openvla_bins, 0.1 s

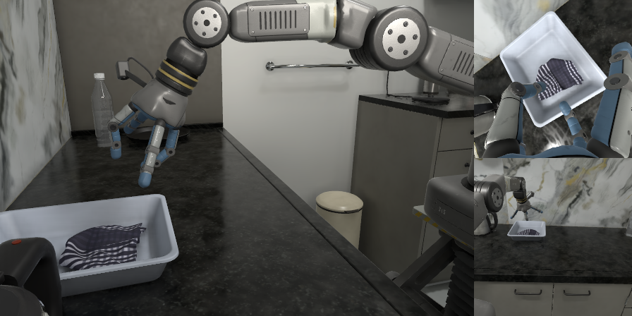R -163 -1 548, -52 83 19, 77 36 53, 34, tips 0 -24 123, 96 0 109, 0 24 123, -93 0 112. Camera 1134, -1 -96 -28

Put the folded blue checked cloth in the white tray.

done
